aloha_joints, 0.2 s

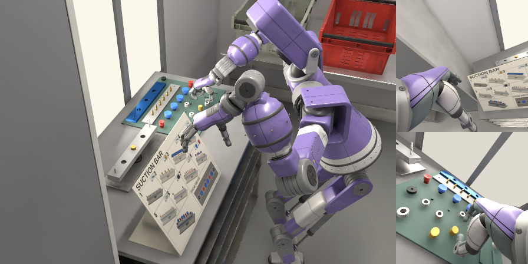R joints 106 89 -104 125 34 -55 80, 430 -384 834, 0 0 -100, 93 -37 0, 20, tips 16 22 107, 17 71 108, 6 43 74, -10 40 66. L joints 113 69 -26 103 80 -115 23, 434 388 1221, 0 0 -100, -100 0 0, 96, tips 15 12 123, 21 -106 124, 4 -106 125, -13 -107 122. Torso joints 394. Base. Camera 473 1371 2033, -1 -79 -62, -100 2 0
[1.979, 1.212, -0.460, 1.790, 1.404, -2.001, 0.403, 1.00, 0.015, 0.012, 0.123, 0.021, -0.106, 0.124, 0.004, -0.106, 0.125, -0.013, -0.107, 0.122, 1.857, 1.560, -1.816, 2.181, 0.599, -0.959, 1.392, 0.21, 0.016, 0.022, 0.107, 0.017, 0.071, 0.108, 0.006, 0.043, 0.074, -0.010, 0.040, 0.066, 0.394, 0.000, 0.000, 0.000]

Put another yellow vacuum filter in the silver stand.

[1.979, 1.212, -0.461, 1.790, 1.404, -2.001, 0.403, 1.00, 0.015, 0.012, 0.123, 0.021, -0.106, 0.124, 0.004, -0.106, 0.125, -0.013, -0.107, 0.122, 1.839, 1.548, -1.825, 2.168, 0.569, -0.946, 1.418, 0.21, 0.016, 0.022, 0.106, 0.016, 0.071, 0.108, 0.006, 0.043, 0.074, -0.010, 0.040, 0.066, 0.395, 0.000, 0.000, 0.000]
